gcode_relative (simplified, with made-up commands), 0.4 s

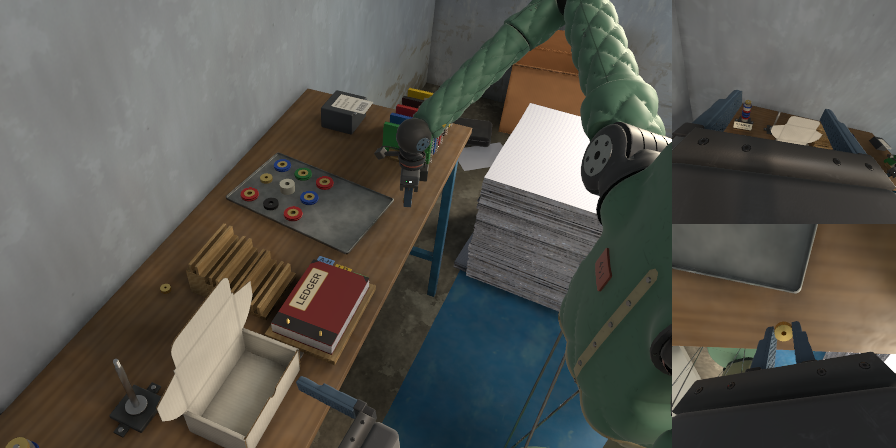R 431 -607 40, 0 0 -100, -9 -100 0, 23. L 630 320 507, 88 -48 -7, -47 -88 12, 110. Base. Camera 543 626 1116, 5 -72 -69, -100 -6 -1

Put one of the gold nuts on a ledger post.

T1 G91 G1 X23.1 Y54.7 Z68.9 A-0.2 B-0.1 C13.6 S0.0
T2 G91 G1 X-0.5 Y1.2 Z0.0
